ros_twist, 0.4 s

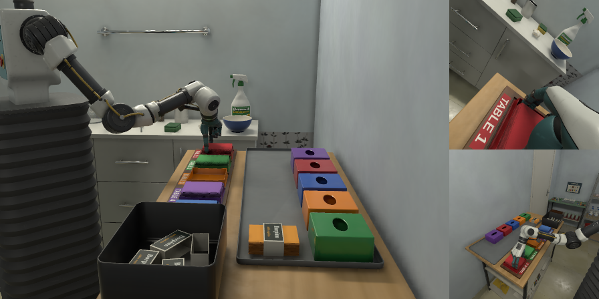R 540 -274 49, 0 -1 -100, 63 78 -1, 80, tips 15 -2 125, 24 93 126, 6 94 125, -10 41 59, -22 41 53. Base. Camera -323 -1602 486, 56 78 -28, 81 -58 -1

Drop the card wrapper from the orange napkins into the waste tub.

twist: {linear: {x: 0.001, y: -0.003, z: 0.021}, angular: {x: 0.00, y: 0.00, z: 0.00}}
gripper: {position: 0.092}
thumb: {thumb_x: 0.001, thumb_y: -0.010, thumb_z: 0.000}
index: {index_x: 0.000, index_y: 0.009, index_z: -0.001}
middle: {middle_x: 0.000, middle_y: 0.009, middle_z: 0.000}
ring: {ring_x: 0.000, ring_y: -0.003, ring_z: 0.010}
little: {little_x: 0.001, little_y: -0.002, little_z: 0.009}
cmd_vel: {linear: {x: 0.000, y: 0.000}, angular: {z: 0.000}}
